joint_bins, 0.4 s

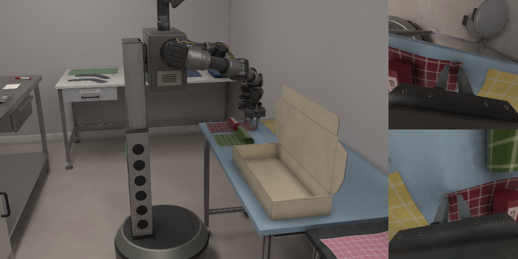R joints 75 -16 -118 38 -61 11 63, 570 36 14, 1 6 -100, -100 5 0, 22. L joints 79 15 -115 67 -58 2 51, 579 176 14, 0 -5 -100, 100 -4 0, 22. Torso joints 815. Base. Camera -221 -1989 776, 20 92 -34, 98 -21 -1

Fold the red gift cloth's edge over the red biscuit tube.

129 131 131 136 127 123 131 31 128 130 129 133 128 125 130 29 128 128 128 128
